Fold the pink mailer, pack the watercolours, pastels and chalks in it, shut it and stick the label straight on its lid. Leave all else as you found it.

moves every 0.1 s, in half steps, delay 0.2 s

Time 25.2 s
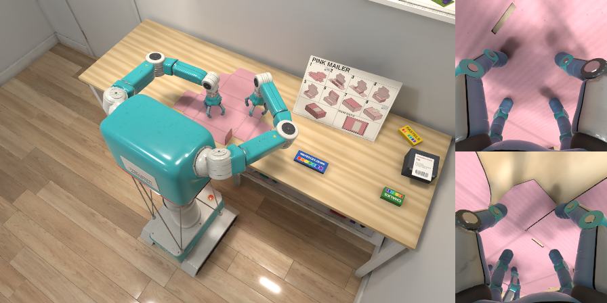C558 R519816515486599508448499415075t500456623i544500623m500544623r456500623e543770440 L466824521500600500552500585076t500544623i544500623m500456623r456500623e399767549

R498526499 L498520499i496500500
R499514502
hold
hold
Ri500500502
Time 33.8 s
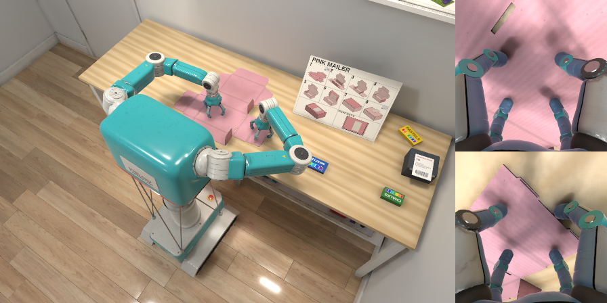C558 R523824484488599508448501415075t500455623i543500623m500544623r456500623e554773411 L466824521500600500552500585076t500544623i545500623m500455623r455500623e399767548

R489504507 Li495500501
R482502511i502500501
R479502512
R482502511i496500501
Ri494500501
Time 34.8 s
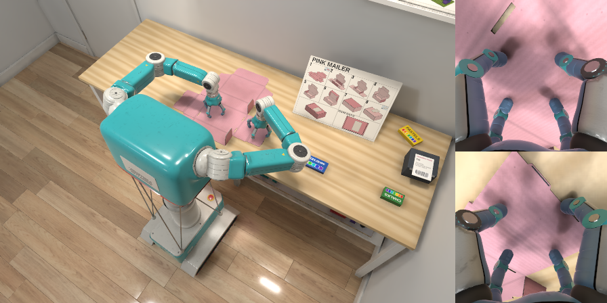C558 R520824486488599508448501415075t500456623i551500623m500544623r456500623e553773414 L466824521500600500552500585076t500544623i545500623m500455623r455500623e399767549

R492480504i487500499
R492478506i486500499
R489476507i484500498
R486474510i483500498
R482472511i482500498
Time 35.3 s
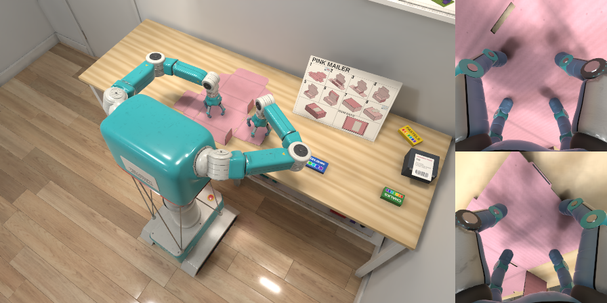C558 R520820486487599508448500415075t500456623i550500624m500544623r456500623e553772414 L466824521500600500552500585076t500544623i545500623m500455623r456500623e399767549

R479470514i480500498
R476470516i478500497
R474472517i476500497 Lm500501500
R473474519i474500497
R476476516503498505500i473500496 Li494500500
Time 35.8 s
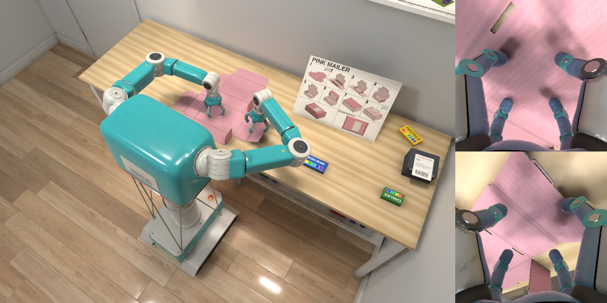C558 R517814488488599508447500415075t500456623i553500623m500544623r456500623e553769418 L466824521500600500552500585076t500544623i545500623m500455623r456500623e399767549

R504476499510498516500i472500496
R536480480515500526500i474500496
R555504465518500531500i491500499
R555530465518500529500i511500503 Lr503500500
R541554475511500518500i517500504 Li493500501
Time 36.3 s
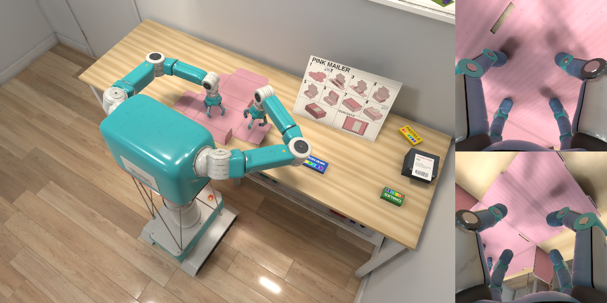C558 R517807488479597513448500415075t500456623i529500620m500544623r456500623e554768414 L466824521501600500552500585076t500544623i545500623m500455623r456500623e399767549

R526562485504500508500i514500502 Lm500501501
R508546496507500511500i508500501
R495524503513500519500
R494508505510500516500
hold
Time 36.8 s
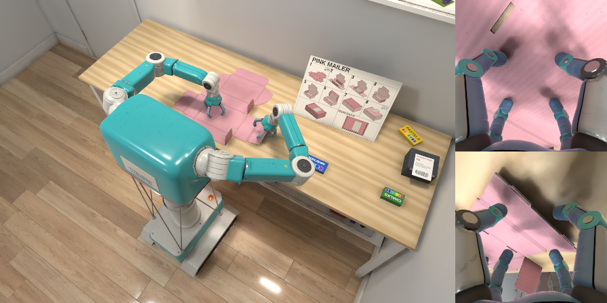C558 R525819482463590522448500415076t500455623i542500623m500544623r456500623e555775398 L466824521500600500552500585076t500544623i545500623m500455623r456500623e399767548

hold
R489498509503500503500i502500500 Lr503500501
R476498516504500508500 Li492500501
R471498518 L496522501
R474496517501500503500i502500500
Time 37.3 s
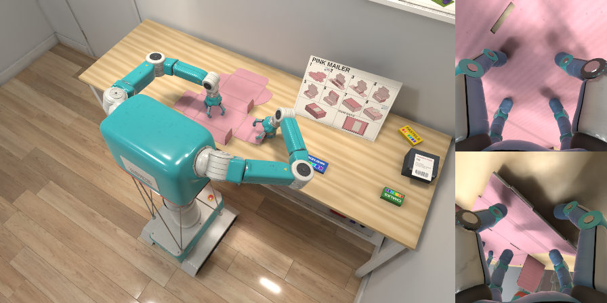C558 R524820483457586527448501415076t500455623i543500623m500544623r456500623e554778397 L466824521500600500552500585076t500544623i545500623m500456623r456500623e399767548

R481490513503500505500 Li492500500
R489480507506500508500
R492468506504500508500
R489458507i500500501
R483448514
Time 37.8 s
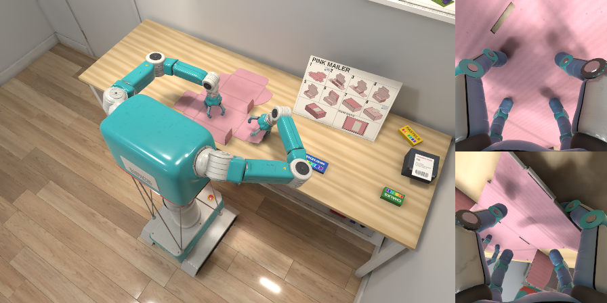C558 R518818487452583529448500415076t500455623i546500623m500544623r456500623e553780399 L466824521500600500552500585076t500544623i545500623m500456623r456500623e399767548

R473440519e507472525
R460434525i497500500
R452432531
R444440537i495500500
R439450541i494500499 Li491500500
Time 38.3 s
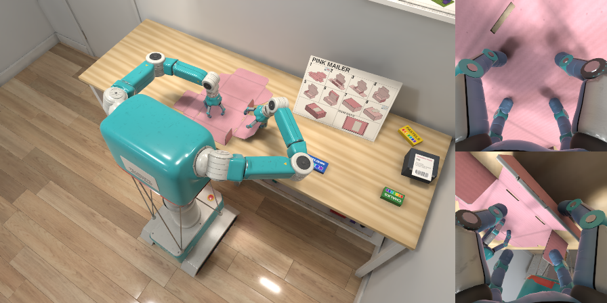C558 R512804490451582530448500415075t500455623i548500624m500544623r456500623e554774405 L466824521500600500552500585076t500544623i545500623m500456623r456500623e399767548

R437466541
R439480539i495500500
R444490537i496500500
R452496533
R471498520
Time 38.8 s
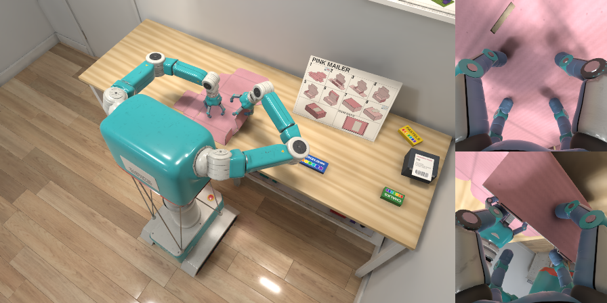C558 R496793500451582529448500415075t500455623i544500623m500544623r456500623e552771422 L466824521500600500552500585076t500544623i545500623m500456623r456500623e399767548

hold
hold
R500498500i499500500
R505498497
R529498482
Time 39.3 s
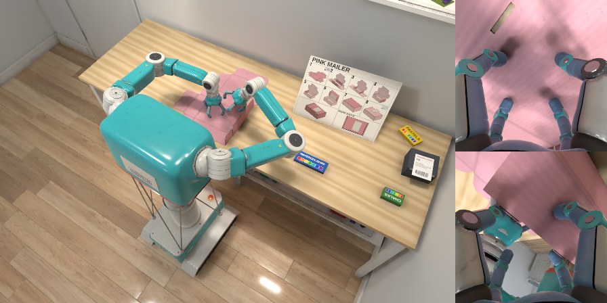C558 R489793504451582530448500415075t500456623i543500623m500544623r456500623e549771428 L466824521500600500552500585076t500544623i545500623m500456623r456500623e399767548

R555500465
R576502451i500500501
R586504448e525490416
R588502448499500497500i501500500
R580494454496500492500 L496514501
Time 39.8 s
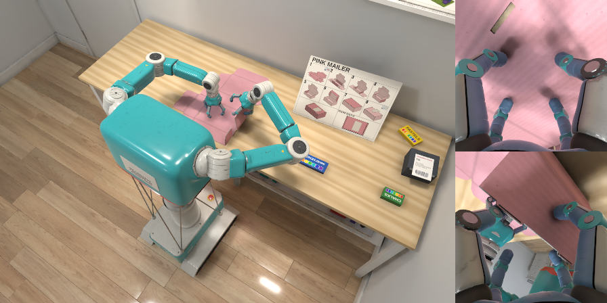C558 R500793498451582530448500415075t500456623i543500623m500544623r456500623e553771418 L466824521500600499552500585076t500544623i545500623m500456623r456500623e399767548

R541462475490500484500 L496482501501500498500i490500501
R499434504484500476500i501500500 L496446505499500496500i491500500
R451450535483500474500 L492424525496500492500i501500500r501500500
R422486553483500474500 L484432545495500494500i506500500r498500500
R412508560483500474500 L477456564495500494500i507500500m500499500
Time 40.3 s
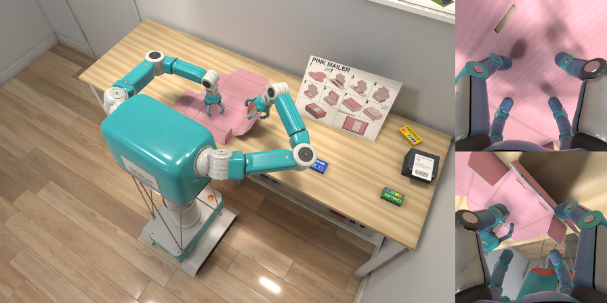C558 R514787489460588524448500415075t500456623i544500623m500544623r456500623e556762410 L466820521502600499552500585075t500544623i537500624m500456624r458500624e398765550

R414518561485500474500 L475474578496500492500i505500500
R422538553485500474500 L471488583498500493500
R435562545485500474500 L471500585497500495500
R451582535485500474500 L473514579497500495500
R465592525486500477500 L476526568495500494500
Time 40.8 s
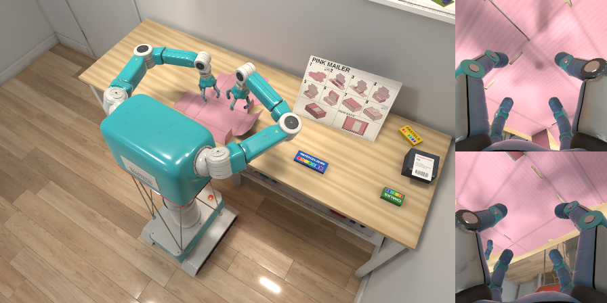C558 R492792505485599508448500415075t500456623i544500623m500544623r456500623e541758446 L460809541508600495552500585076t500544623i544500623m500456624r456500624e382760555

R477598514492500485500e465534531 L482540549497500495500
R488598505498500493500 L490546532497500495500
R496580501 L495540515
R498558499500500500500 L497532503
R501540498 L499524497
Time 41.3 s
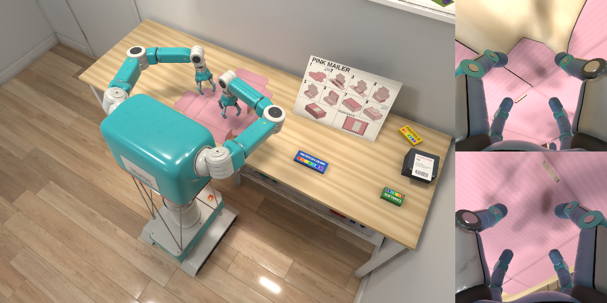C558 R486818510500600500448500415075t500456623i544500623m500544623r456500623e532767454 L456819556513599491552501585076t500544623i544500623m500456624r456500624e376765556

R499528497 L499518497
R498514499 L499510497
R501512498 Lm500500499
Li501500500
hold
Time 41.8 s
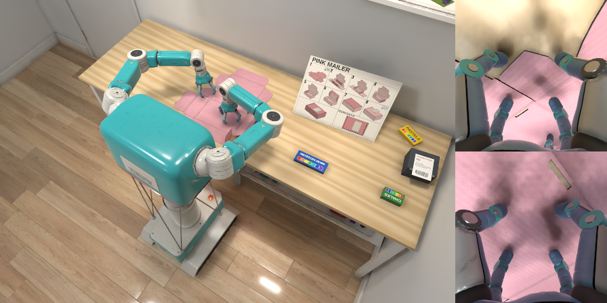C558 R485825510500600500448500415076t500456623i545500623m500544623r456500623e531770454 L455823556513599492552500585076t500544623i544500623m500456624r456500624e376767555

R501512498r499500501 L503504497
R501516498i499500501 L511500497i502500501
R501520498 L522498497
L525498493
Rm500500501 L519500492i498500501
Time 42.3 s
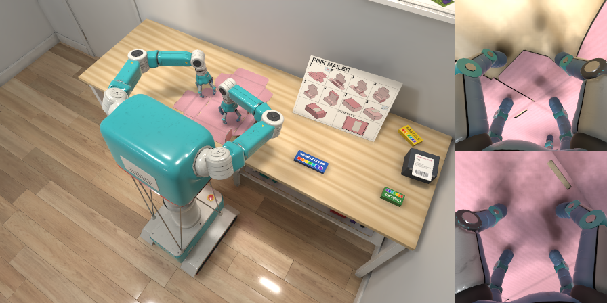C558 R485825510500600500448500415076t500456623i545500623m500544623r456500623e531770454 L457823555512599492552500585076t500544623i546500623m500456623r456500624e379767555

Ri498500501
L505500497i494500501
Rr498500502 L504496499i492500501
L505492497i491500500
L505488497i490500500
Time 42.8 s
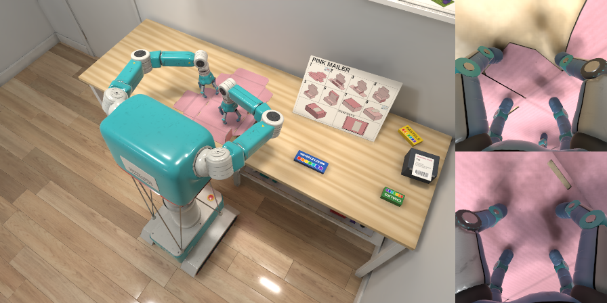C558 R485825510500600500448500415076t500456623i545500623m500544623r456500623e531770454 L460823554512599492552500585076t500544623i550500623m500456623r456500624e381767555

L505482497
R501522498 L506478495i490500499
Ri497500501 L508478494i489500499
L511476493i488500499
Rr497500501 L515474492i487500499
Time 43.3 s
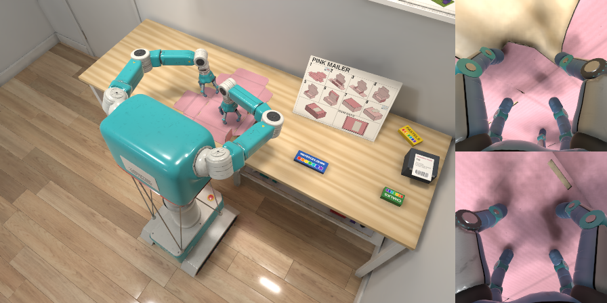C558 R485825510499600500448500415076t500456623i545500623m500544623r456500623e531770454 L460820554513599492552500585076t500544623i549500624m500456623r456500624e381766555

L518472491i485500499
L521470488i483500498
L523470486499500497500i482500498
Ri496500502 L520472490497500495500i480500498
Rm500500501r496500502 L490474505492500487500i479500498
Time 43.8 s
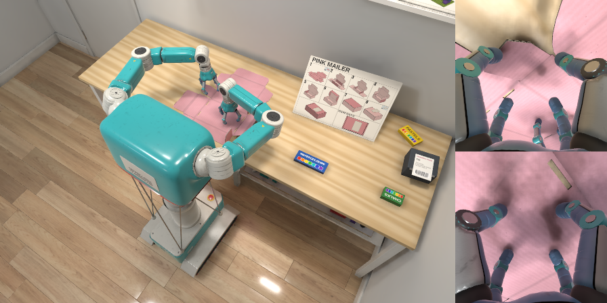C558 R485825510500600500448500415076t500456623i545500623m500544623r456500623e531770454 L462814553512599492552500585076t500544623i551500623m500456623r456500624e383762555

L458484527484500476500i479500498
L443526534482500471500i488500498
Ri496500501 L450562530482500471500i506500501
L477556514482500471500i512500502
L499528502483500474500i511500502
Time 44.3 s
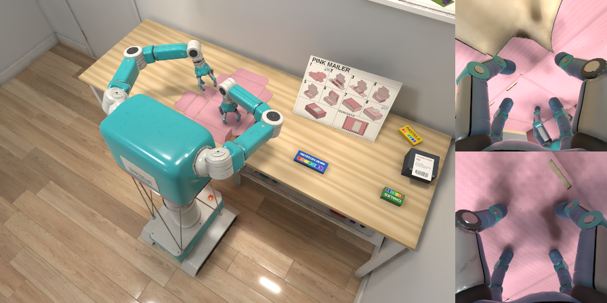C558 R485825510500600500448500415075t500456623i545500624m500544624r456500623e531770454 L456814557528594482552500585076t500544623i531500621m500456623r456500624e367768556

Rr495500501 L507508498490500484500i507500501
hold
hold
L500498500500500500500
Ri495500500
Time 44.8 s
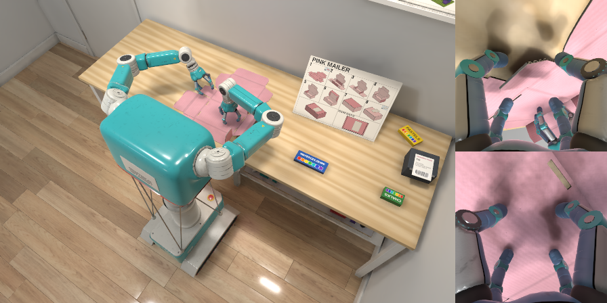C558 R485825510500600500448500415075t500456623i545500623m500544624r456500623e531770454 L455819557542587474552500585076t500544623i544500623m500456623r456500624e362773555

L502500501501500503500
Rm500500499r494500501 L504504499507500511500
L507508498512500521500
L507512498516500528500
L507514498516500528500
L507514498516500528500i503500500
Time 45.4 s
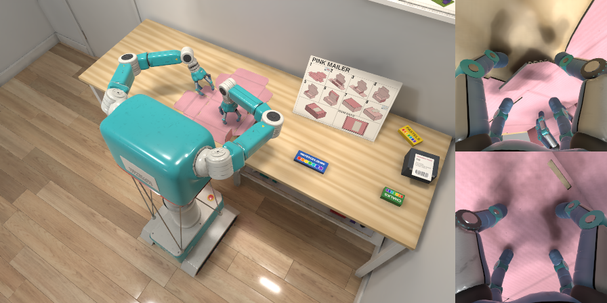C558 R485825510500600500448500415075t500456623i545500623m500544623r456500623e531770454 L456820557536591478552500585076t500544623i543500623m500456623r456500624e365771555

Rm500500501 L504514499515500526500
L502510501510500516500i505500500
hold
Ri495500501 Li506500501
Li507500501
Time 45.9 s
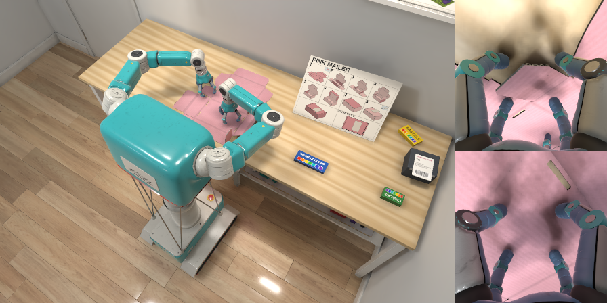C558 R486825510500600501448500415075t500456623i545500623m500544623r456500623e531770454 L456824556513599492552500586076t500544623i541500622m500456623r456500624e377767555

Rr494500501 L502502501i508500501
L510500495i509500501
L520498490
L523500488i506500501
L518502491
Ri495500502 Li497500501
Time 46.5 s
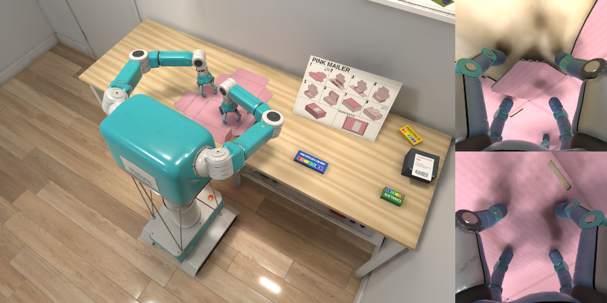C558 R486825510500600500448500415075t500456623i545500623m500544623r456500623e531770454 L458823555513599492552500586076t500544623i549500623m500456623r456500624e379767555

L504502499i494500501
L503498499i491500501
Rm500501501 L503494499i490500500
L502488501i492500500
Ri495500501 L502484501i497500499
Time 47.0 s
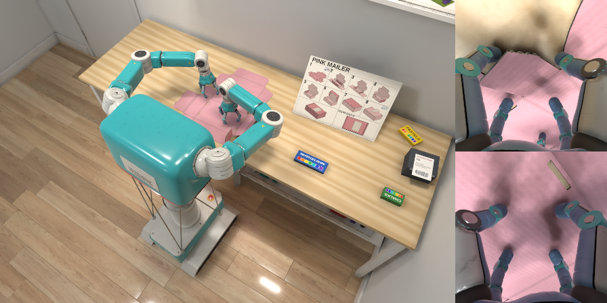C558 R486825510500600500448500415075t500456623i544500623m500544623r456500623e531770454 L461823554513599492552500585076t500544623i548500624m500456623r456500624e381767554

L504482499
L507480498
L509478497
L510476495
L512474495
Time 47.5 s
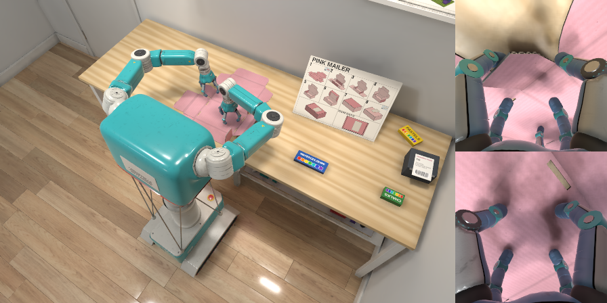C558 R486825510500600500448500415075t500456623i544500623m500544623r456500623e531770454 L461819553513599492552500586076t500544623i544500623m500456623r456500624e381766555

Rm500501500r494500502 L514472494
Ri495500500 L517472493
L510474495
L481474513493500489500
L450480530486500477500
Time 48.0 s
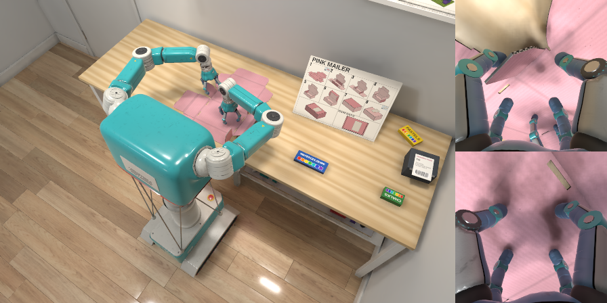C558 R486825510500600500448500415075t500456623i544500623m500544623r456500623e531770454 L465813552514599492552500586076t500544623i545500623m500456623r456500624e385762554

L440524538483500474500
L450564530483502474500
L477558514481502473500
L499528502483500474500
Rr493500501 L507508498491498482500
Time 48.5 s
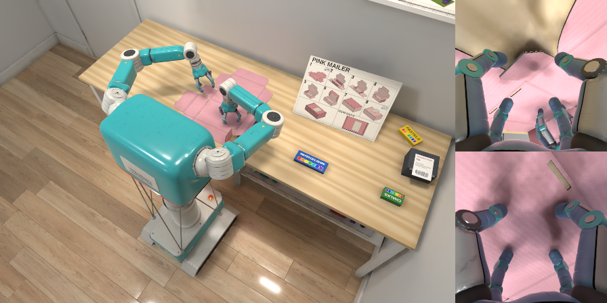C558 R486825510499600501448500415075t500456623i544500623m500544623r456500623e532770454 L455816557531593481552500585076t500544623i544500623m500456623r456500624e367768556

hold
hold
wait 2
Ri495500501 L501500503
L503502503
hold
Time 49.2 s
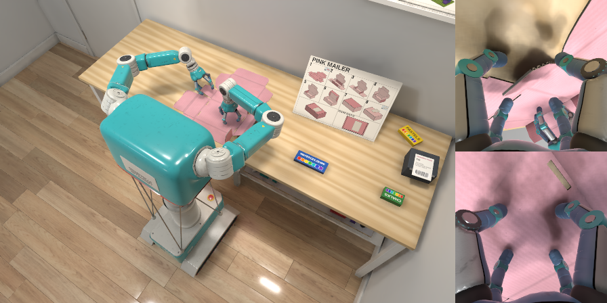C558 R486825510500600501448500415075t500456623i545500623m500544623r456500623e531770454 L455819557543587474552500585076t500544623i544500623m500456623r456500624e361773554

hold
L494494505494500492500i501500501
L489488509489500482500
L489498507489500482500
L497508501493500489500
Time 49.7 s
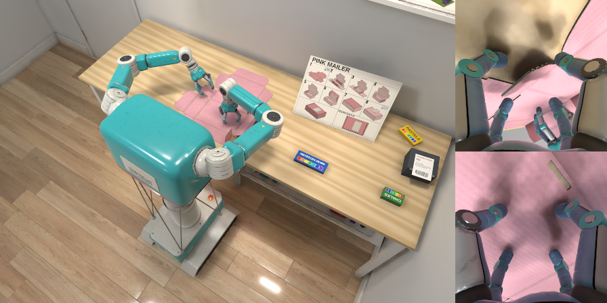C558 R486825510499600501448500415075t500456623i545500623m500544623r456500623e531770454 L455819558545585473552500585076t500544623i544500623m500456623r456500624e361774554

L502510501495500494500
hold
L503506499i504500500
Ri494500501r492500501 Li506500500
L505504497i507500501
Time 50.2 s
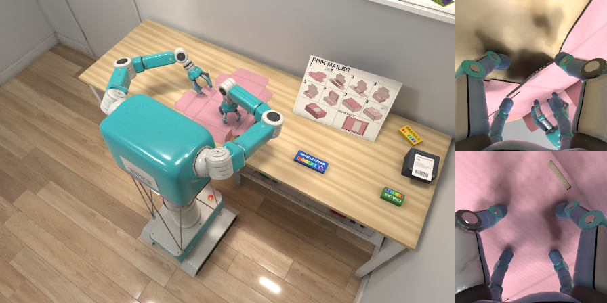C558 R486825510500600501448500415075t500456623i545500623m500544623r456500623e531770454 L454819559552579468552500586076t500544623i540500623m500456623r456500624e357777553

L511502493
L518500489i507500501
L521502488i507500501
L518504491
Rm500501501 L510502495i506500501
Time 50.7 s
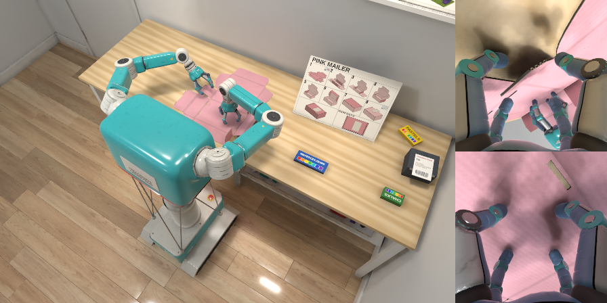C558 R486825510500600501448500415075t500456623i544500623m500544623r456500623e531770454 L456819557552579468552500585076t500544623i543500623m500456623r456500624e358777553

L505498497
L503494499
L503490499
L504484499
L506478500i499500500
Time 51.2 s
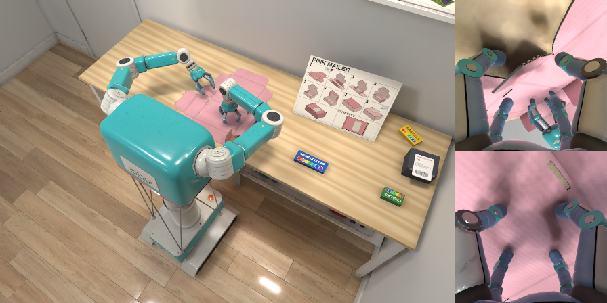C558 R486825510500600500448500415075t500456623i544500623m500544623r456500623e531770454 L458818556552579468552500585076t500544623i548500624m500456623r456500624e360777554

Ri495500501 L507474498i496500500
L510472495
L515470492
Rm500501500 L514466494
L494466506i498500499
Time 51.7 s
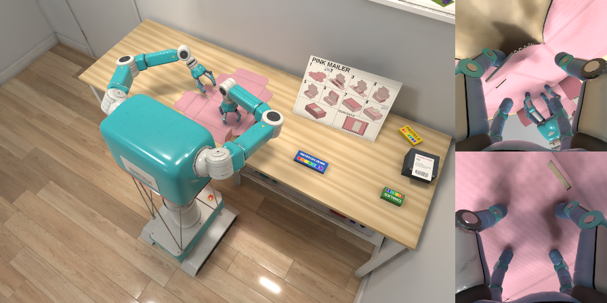C558 R486825510500600500448500415075t500456623i544500623m500544623r456500623e531770454 L460811555553579468552500585076t500544623i546500624m500456623r456500624e362774554

L471474520i497500499
L459522525
L461568523i499500500
L484568512
L507538498i501500500
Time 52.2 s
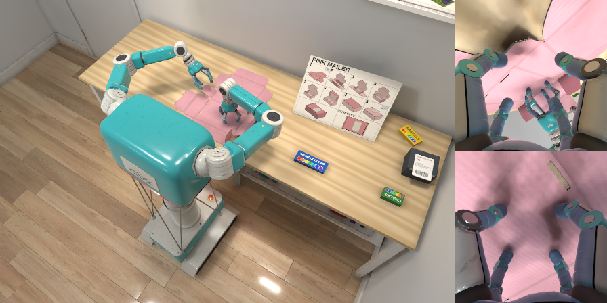C558 R486825510500600500448500415076t500456623i544500623m500544623r456500623e531770454 L453813558553579468552500585076t500544623i544500623m500456623r456500624e356774554

L513516494
hold
hold
Li501500501
L500500500501500503500
L505504497506500513500i502500501
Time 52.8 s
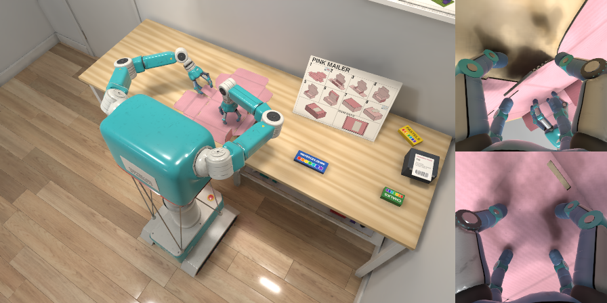C558 R486825510500600500448500415076t500456623i544500623m500544623r455500623e531770454 L455819558553579468552500585076t500544623i543500623m500456623r456500624e357777553

L508508496512500523500
L510510495516502528500
L509512497518500529500i504500500
L507512498518500529500
L507514498516500528500i505500501
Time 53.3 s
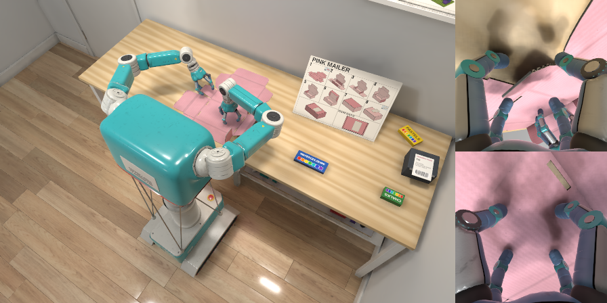C558 R486825510500600500448500415076t500456623i544500623m500544623r455500623e531770454 L456820557538589476553500585076t500544623i542500623m500456623r456500624e363773555

Ri496500501 L507516498516500528500i506500501
L504516499517500526500i507500501
L502512501511500518500i508500501
Li509500501
Rr493500501 Li510500501
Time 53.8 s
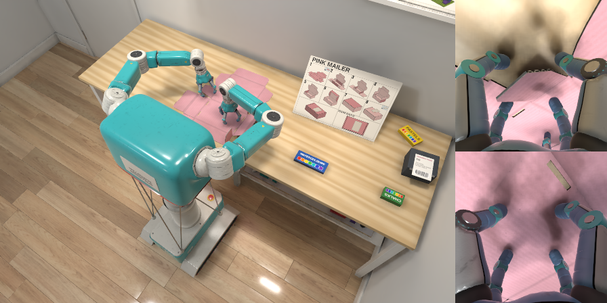C558 R486825510500600500448500415076t500456623i544500623m500544623r455500623e531770454 L457823556514599492552500585076t500544623i541500623m500456623r456500624e376768555

Rm500501501 Li511500501
L499504502
L507502498i512500501
L513500494i512500501
L515502492i511500501
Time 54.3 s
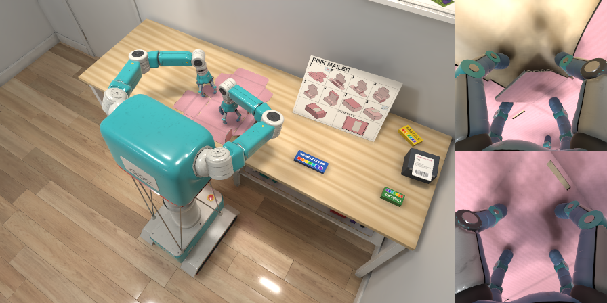C558 R486825510500600500448500415076t500456623i544500623m500544623r455500623e531770454 L457823556513599493552500585076t500544623i542500623m500456623r456500624e378767555

L513504494
L509504499i503500500
L504504501i499500500
L501500503i496500501
L502494501i494500501
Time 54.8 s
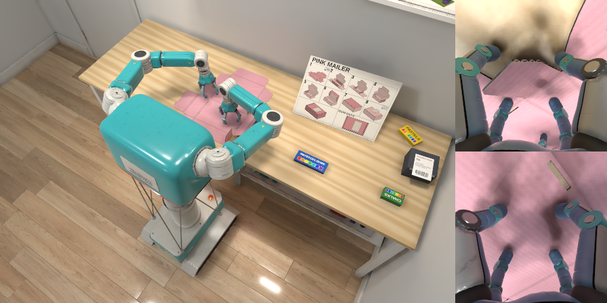C558 R486825510500600500448500415076t500456623i544500623m500544623r455500623e531770454 L460823555512599493552500585076t500544623i554500623m500456623r456500624e381767554

L503488499i493500501
L503482499i494500500
Ri497500501 L504480499i496500499
L506480500i497500499
Rm500501500 L507478498
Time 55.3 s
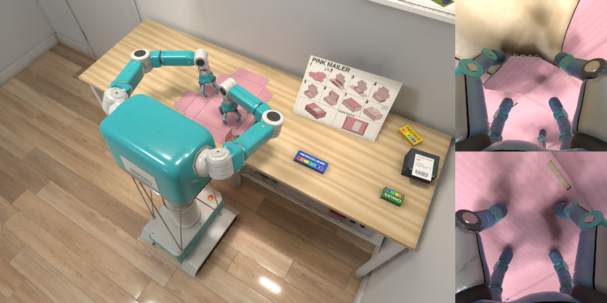C558 R486825510500600500448500415076t500456623i544500623m500544623r455500623e531770454 L460820554513599492552500585076t500544623i546500624m500456623r456500624e381766555

L510474495
L513472494
L515472492
L517472493
L514474494499500497500
